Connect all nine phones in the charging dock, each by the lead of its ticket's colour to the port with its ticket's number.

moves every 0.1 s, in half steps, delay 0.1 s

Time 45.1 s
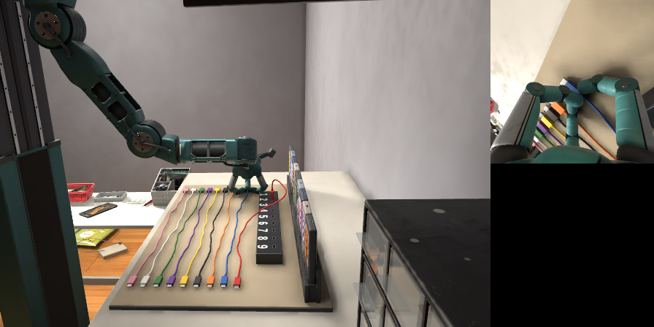C516 R499605539501589546498546411014t500511622i515509636m484509636e433551497

Rt500515487
Rt500513488
hold
hold
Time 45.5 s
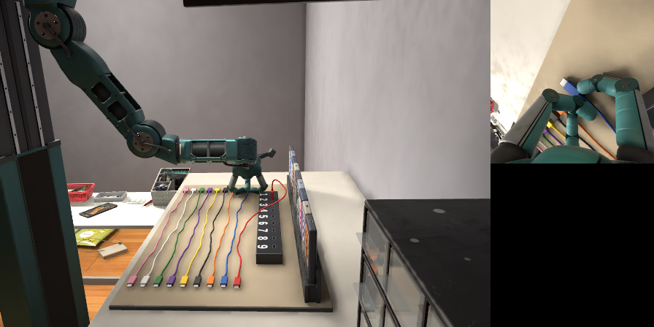C516 R499605539501589546498546411025t500528608i515509636m484509636e433551497

hold
hold
R499474488
R499444476499500496500
R501424467499500478500
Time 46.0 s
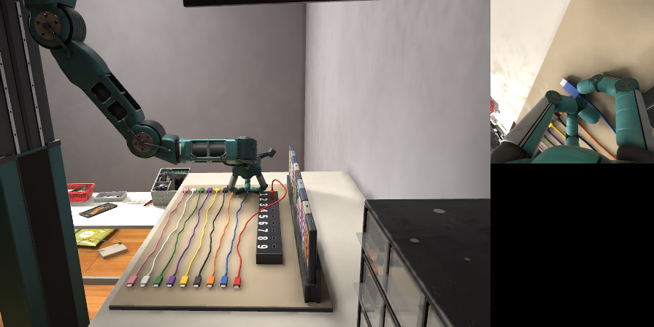C516 R499603539501589546498546411027t500530607i515509636m484509636e433551496

R499424465499500457500
R498434470498500445500
R499446476498498441500
R500458482498498441500
